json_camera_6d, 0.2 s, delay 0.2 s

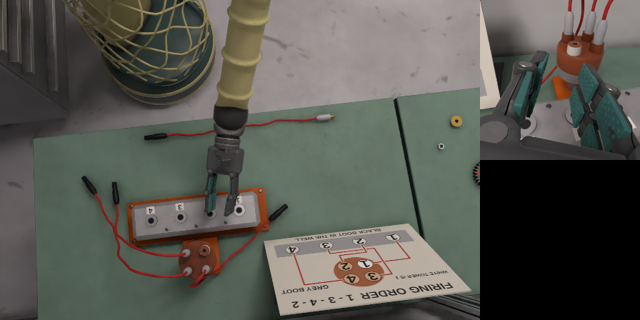R -50 114 1006, -12 98 13, -96 -15 25, 38. Camera 1175, 0 -18 -98
{"arm": {"position": [-0.050, 0.114, 1.006], "rotation": [-0.268, 0.095, -0.959, -0.956, -0.147, 0.253], "gripper": 0.038}}

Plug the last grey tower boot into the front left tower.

{"arm": {"position": [0.007, 0.065, 1.034], "rotation": [-0.466, 0.227, -0.855, -0.857, -0.357, 0.372], "gripper": 0.038}}
